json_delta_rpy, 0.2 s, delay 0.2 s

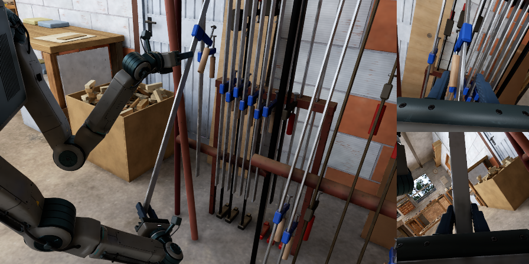R 445 93 695, -33 93 16, 76 36 -53, 29. L 613 335 1164, 79 61 2, 59 -77 24, 47. Camera 471 -714 1406, 17 87 -46, 98 -17 3

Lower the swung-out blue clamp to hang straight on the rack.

{"right": {"grip": 0.00}, "left": {"position": {"x": 4.3, "y": 3.2, "z": -4.0}, "rotation": {"roll": 2.1, "pitch": 1.7, "yaw": 3.0}, "grip": 0.07}}
